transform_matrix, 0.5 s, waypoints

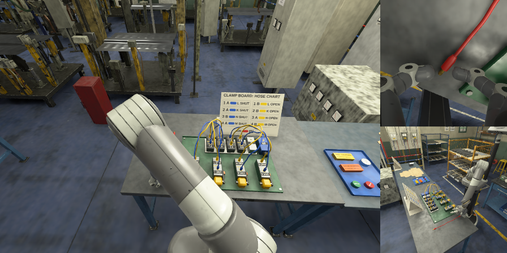R 487 172 18, -2 -10 -99, 31 -95 9, 27, tips 0 -27 158, 30 125 157, 0 24 160, -30 123 159. Base. Head -13 45. Camera 19 139 904, 69 -16 -71, -22 -97 0
matrix: 0.951 0.308 -0.023 0.487 0.305 -0.947 -0.098 0.172 -0.051 0.086 -0.995 0.018; gripper: 0.027; thumb: 0.000 -0.027 0.158; index: 0.030 0.125 0.157; middle: 0.000 0.024 0.160; ring: -0.030 0.123 0.159
base: 0.000 0.000 0.000
head: -0.225 0.789

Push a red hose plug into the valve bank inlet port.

matrix: 0.964 0.263 -0.027 0.488 0.259 -0.961 -0.096 0.178 -0.051 0.086 -0.995 0.004; middle: 0.000 0.023 0.160; ring: -0.030 0.126 0.156
